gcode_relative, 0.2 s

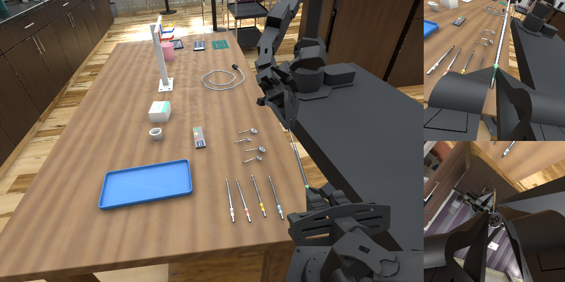R 318 -67 994, 3 87 -49, -64 -35 -68, 16. L 326 64 925, -6 -90 -44, -100 6 2, 5. Camera 537 320 1315, -10 -76 -64, -98 19 -7

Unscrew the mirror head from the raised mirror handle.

T1 G91 G1 X-1.2 Y-0.6 Z-0.5 A-1.6 B-13.9 C8.2 S11.4
T2 G91 G1 X0.0 Y0.0 Z0.0 A0.0 B0.0 C-0.1 S0.4
